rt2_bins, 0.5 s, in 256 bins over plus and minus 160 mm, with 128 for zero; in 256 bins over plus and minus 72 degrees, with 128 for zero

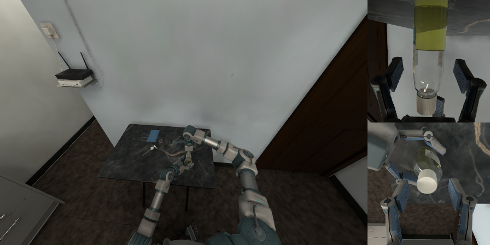R 523 -254 921, -1 1 -100, 90 -45 -1, 62. L 520 -249 840, 39 -84 -38, 90 43 -1, 78. Base. Head -23 42. Camera 92 -37 1661, 68 -28 -67, -39 -92 0

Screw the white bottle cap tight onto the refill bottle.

0 93 129 167 127 113 128 90 101 184 148 128 128 128 47 128 128 128 128 128
